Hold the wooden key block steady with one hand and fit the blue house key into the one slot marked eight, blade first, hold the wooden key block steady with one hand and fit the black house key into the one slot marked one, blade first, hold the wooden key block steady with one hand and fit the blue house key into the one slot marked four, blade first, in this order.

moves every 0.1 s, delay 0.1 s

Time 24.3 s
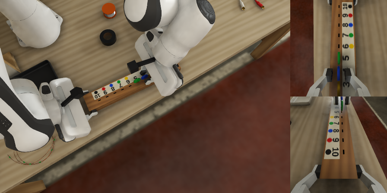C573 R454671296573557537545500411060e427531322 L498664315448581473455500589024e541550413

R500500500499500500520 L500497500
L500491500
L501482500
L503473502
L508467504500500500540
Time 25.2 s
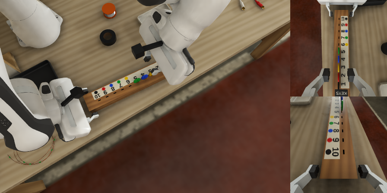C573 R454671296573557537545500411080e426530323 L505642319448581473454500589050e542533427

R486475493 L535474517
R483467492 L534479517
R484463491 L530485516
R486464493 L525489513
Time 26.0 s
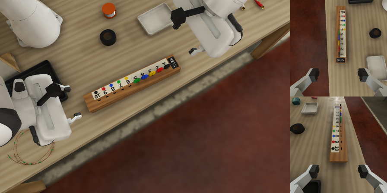C573 R446654292573558537545500411080e414520333 L524629328448581473454500589080e545524439

L503500499
R499500499
R500500500500500500500
Re504501501
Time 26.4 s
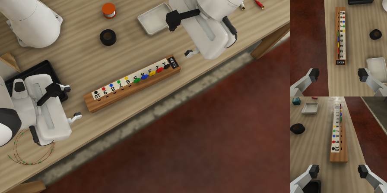C573 R446654292573558537545500411080e414520332 L522630328448581474455500589080e545525438

hold
Re508501501
hold
L500500500
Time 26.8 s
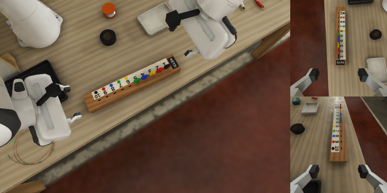C573 R446654292573558537545500411080e416521333 L522630328448581474455500589080e545525438

hold
hold
R506498502
R513495504
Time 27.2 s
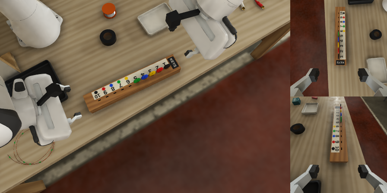C573 R447654292573558537545500411080e417520334 L522630328448581474455500589080e545525438

R518493506
R518493507
R514494506
R509496503
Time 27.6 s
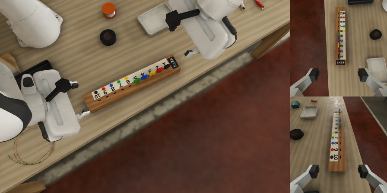C573 R454651295573558537545500411080e416518337 L522630328448581474455500589080e545525438

hold
R501500500
hold
hold
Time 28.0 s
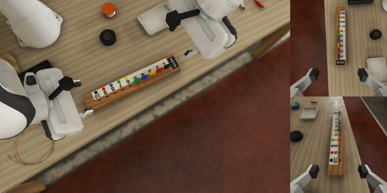C573 R455650295573558537545500411080e416518338 L522630328448581474455500589080e545525438

hold
hold
hold
hold
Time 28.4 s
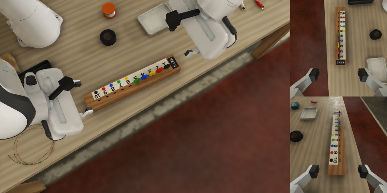C573 R455650295573558537545500411080e416518338 L522630328448581474455500589080e545525438

hold
hold
hold
hold
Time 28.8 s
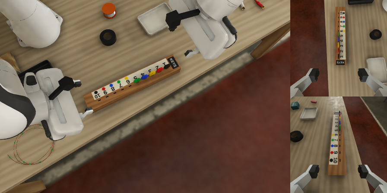C573 R455650295573558537545500411080e416518338 L522630328448581474455500589080e545525438

done
